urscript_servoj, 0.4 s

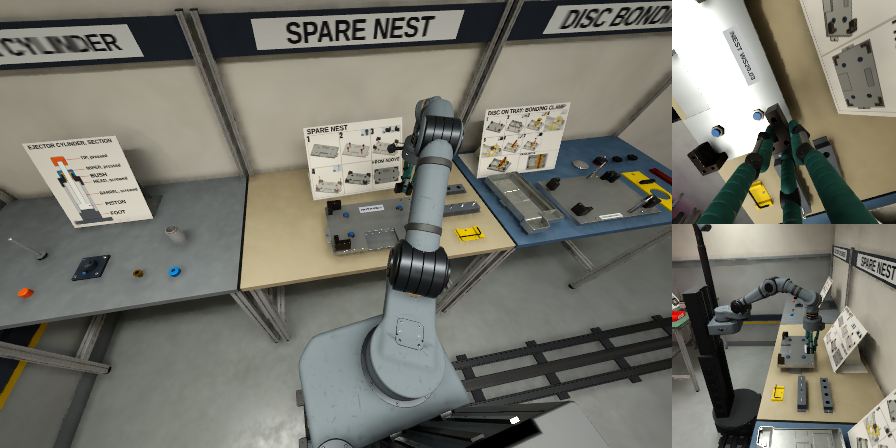R joints 31 -1 53 59 -23 81 23, 610 -321 131, 0 1 -100, 97 23 0, 24. Torso joints 817. Base. Head -17 52. Camera 13 147 785, 59 -18 -78, -29 -96 0
servoj([0.5478, -0.0219, 0.9243, 1.0229, -0.3981, 1.4158, 0.4061])
rq_move(208)
set_torso([0.817])
set_base([0.000, 0.000, 0.0000])
set_head([-0.2907, 0.9010])

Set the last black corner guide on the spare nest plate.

servoj([0.5642, 0.0119, 1.0090, 0.9869, -0.3789, 1.3467, 0.4734])
rq_move(255)
set_base([0.000, 0.000, 0.0001])
